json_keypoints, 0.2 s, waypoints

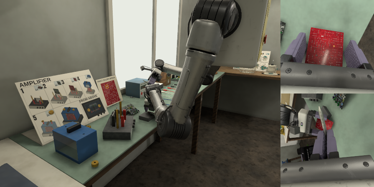R 500 -191 910, -11 82 -56, 66 -36 -66, 5. L 390 -50 791, 22 -49 -84, -97 -23 -12, 82. Base. Camera -113 850 1209, 53 -79 -29, -83 -56 0
{"right": {"points": [512.7, -289.5, 976.7, 491.4, -186.2, 918.2, 507.8, -195.2, 901.7]}, "left": {"points": [363.8, 8.9, 891.8, 341.2, -62.4, 785.1, 439.5, -38.5, 796.9]}, "base": [0.0, 0.0, 0.000]}

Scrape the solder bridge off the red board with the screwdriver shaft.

{"right": {"points": [512.7, -289.6, 976.8, 493.0, -187.1, 916.8, 506.3, -194.4, 903.3]}, "left": {"points": [363.7, 8.9, 891.9, 360.6, -57.8, 787.5, 420.2, -43.3, 794.7]}, "base": [0.0, -0.1, 0.000]}
